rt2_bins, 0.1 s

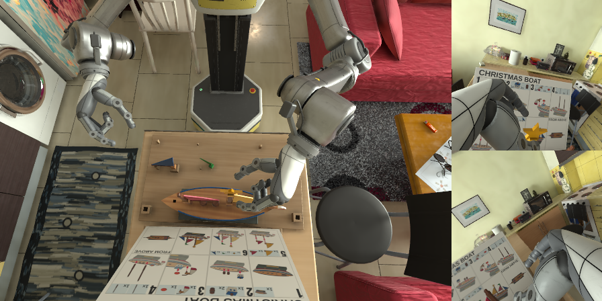R 706 -252 1243, 58 69 -44, 76 -64 0, 29, tips 14 20 134, 16 82 135, 7 47 80, -11 43 71. L 842 42 1259, 8 -77 -63, -100 -10 -2, 28, tips 14 -20 134, 17 -81 135, 7 -47 80, -11 -43 71. Base. Camera 931 9 1767, -33 0 -94, -2 100 0

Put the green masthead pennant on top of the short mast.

0 128 128 128 128 128 128 185 128 128 128 128 128 128 128 128 128 128 128 128 118 132 132 138 129 123 186 128 128 128 128 128 128 128 128 128 128 128 128 128 128 128
